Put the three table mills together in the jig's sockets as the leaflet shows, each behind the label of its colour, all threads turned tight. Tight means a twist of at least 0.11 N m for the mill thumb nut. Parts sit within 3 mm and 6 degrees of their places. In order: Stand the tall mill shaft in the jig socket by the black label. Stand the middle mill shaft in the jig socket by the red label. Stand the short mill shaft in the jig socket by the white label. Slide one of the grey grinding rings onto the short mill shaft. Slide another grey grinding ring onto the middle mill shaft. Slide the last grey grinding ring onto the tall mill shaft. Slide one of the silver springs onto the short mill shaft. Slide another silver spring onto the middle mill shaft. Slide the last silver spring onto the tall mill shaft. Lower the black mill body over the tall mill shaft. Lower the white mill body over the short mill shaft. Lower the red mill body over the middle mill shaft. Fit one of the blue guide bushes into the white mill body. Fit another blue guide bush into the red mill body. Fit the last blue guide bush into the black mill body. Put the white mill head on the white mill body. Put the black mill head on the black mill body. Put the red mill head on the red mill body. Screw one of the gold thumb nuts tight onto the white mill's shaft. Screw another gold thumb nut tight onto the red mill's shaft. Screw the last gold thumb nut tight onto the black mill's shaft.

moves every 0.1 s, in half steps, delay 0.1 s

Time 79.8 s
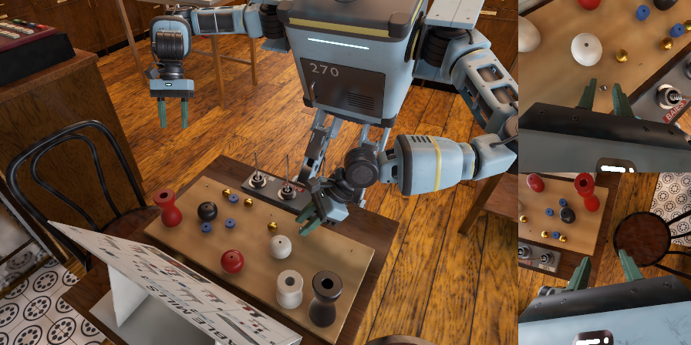C542 R433626441495588453401501512051e428584543 L517661374443582492486500599029e623601374

hold
hold
L500500500500500500471
hold
hold
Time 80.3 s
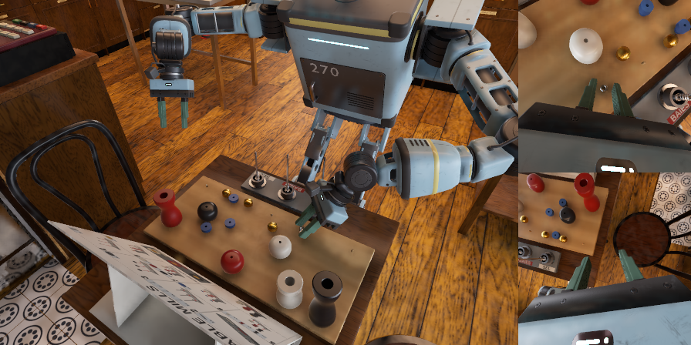C542 R433626441495588453401501512051e428584543 L517663374443582492486500599021e623602374

hold
hold
hold
L500486500
L500470500
L500446500
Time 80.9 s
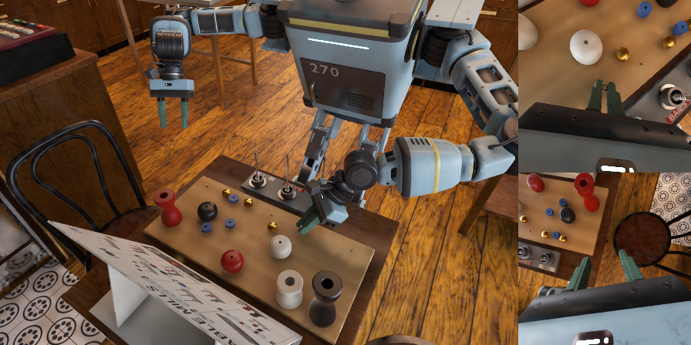C542 R433626441495588453401501512051e428584543 L517661374443582492486500599010e623601374

L500426500
L500412500
L499406498
L500404500
L501406502e499448494
